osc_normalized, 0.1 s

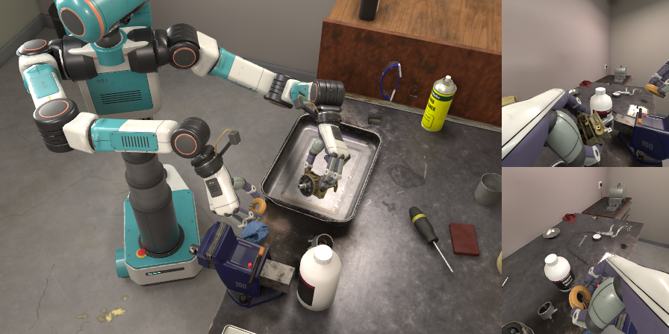R 581 305 238, -9 68 -73, 94 -19 -29, 35, tips 15 19 122, 24 70 123, 6 69 123, -8 28 64, -17 31 57. L 492 477 199, 43 -48 -77, -89 -37 -27, 50, tips 15 -13 122, 24 -80 123, 7 -77 123, -8 -29 64, -17 -31 56. Camera 1266 186 1174, -65 11 -75, 17 99 -1

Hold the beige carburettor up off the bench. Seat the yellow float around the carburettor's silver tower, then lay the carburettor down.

[0.001, 0.052, -0.003, 0.085, 0.027, 0.005, 0.57, 0.000, 0.000, 0.000, 0.000, 0.000, 0.000, 0.000, 0.000, 0.000, 0.000, 0.000, 0.000, 0.000, 0.000, 0.000, 0.071, -0.082, -0.002, -0.063, -0.088, 0.006, 0.23, 0.000, 0.000, 0.000, 0.000, 0.000, 0.000, 0.000, 0.000, 0.000, 0.000, 0.000, 0.000, 0.000, 0.000, 0.000]
